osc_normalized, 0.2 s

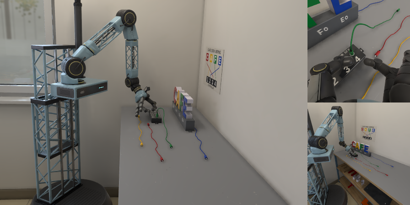R 485 330 79, 71 -20 -68, -28 -96 -1, 26, tips 0 -26 158, 30 124 157, 0 23 160, -30 123 159. Base. Camera 1334 -1477 630, -41 88 -24, 90 43 4

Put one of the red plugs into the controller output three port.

[-0.077, -0.058, 0.016, 0.121, 0.179, -0.034, 0.66, 0.000, 0.000, 0.000, 0.000, 0.000, 0.000, 0.000, 0.000, 0.000, 0.000, 0.000, 0.000, 0.000, 0.000, 0.000]
